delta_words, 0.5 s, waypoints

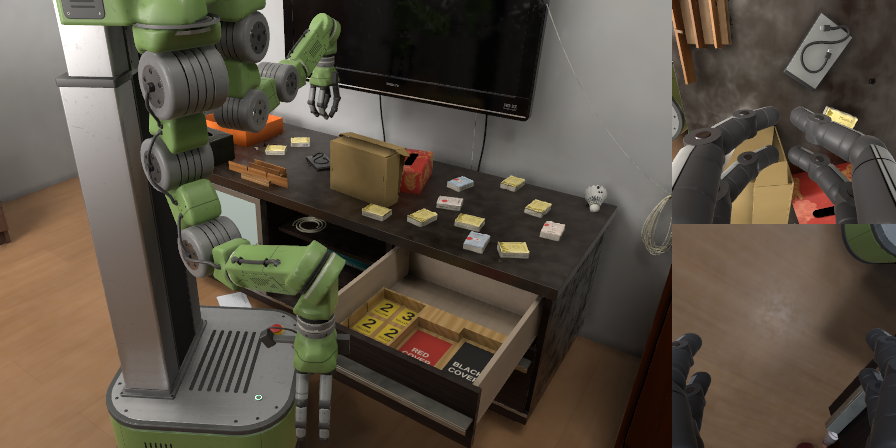R -31 725 733, 0 100 0, 8 0 100, 126, tips 18 -74 147, 18 74 147, -18 74 147, -18 -74 147. L -37 562 1787, -1 100 2, 61 -1 80, 8, tips 18 12 147, 18 -12 147, -18 -12 147, -18 12 147. Base. Camera 1271, 0 47 88, 100 0 0

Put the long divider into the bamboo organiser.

R right 0 tipaway 0 L left 183 down 88 near 30 tipnear 1 ccw 1 close 1t500499500i500500500m500500500r500500500
